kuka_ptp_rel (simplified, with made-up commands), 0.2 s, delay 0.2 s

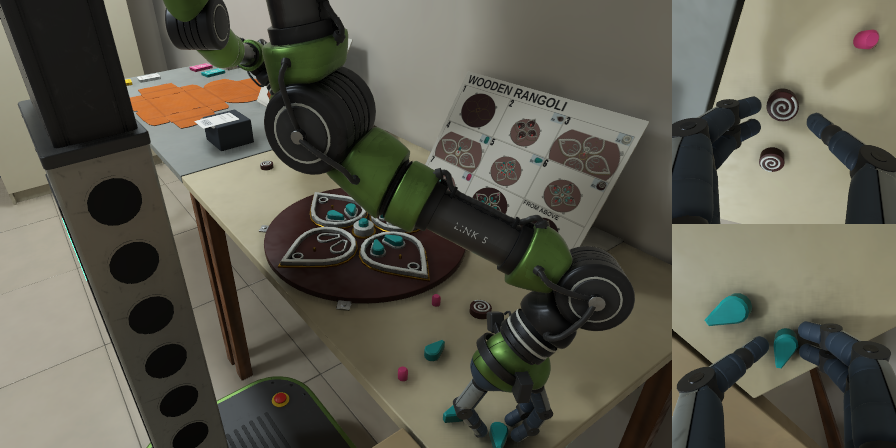R joints 59 1 70 -19 -106 -28, 203 -485 20, 0 0 -100, 86 -50 0, 27, tips 0 -23 145, 12 21 146, -12 21 147. L joints 44 14 57 36 -90 61, 423 464 46, 0 0 -100, 36 -93 0, 42, tips 0 30 145, 12 -29 147, -12 -29 147. Torso joints 808. Base. Camera -180 -726 598, 45 72 -53, 83 -56 -5

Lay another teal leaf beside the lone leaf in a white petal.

R: GRIP(13.2)
R: SET_thumb({thumb_x 0.0, thumb_y 3.2, thumb_z 0.0})
R: SET_index({index_x 0.0, index_y -3.9, index_z 0.0})
R: SET_middle({middle_x 0.0, middle_y -3.9, middle_z 0.0})
L: GRIP(42.2)
